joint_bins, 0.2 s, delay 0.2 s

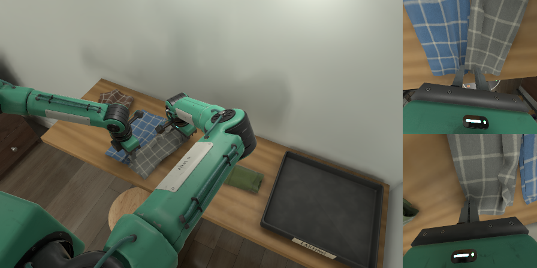R joints 81 16 -120 64 -88 56 77, 686 -126 15, 5 -3 -100, 42 91 -1, 2. L joints 67 21 -97 93 68 -76 50, 532 32 48, -1 -1 -100, -42 -91 1, 26. Torso joints 799. Base. Camera 85 -393 927, 57 18 -80, 31 -95 0

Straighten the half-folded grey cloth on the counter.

128 128 128 128 128 128 128 5 128 128 128 128 128 128 128 60 128 128 128 128
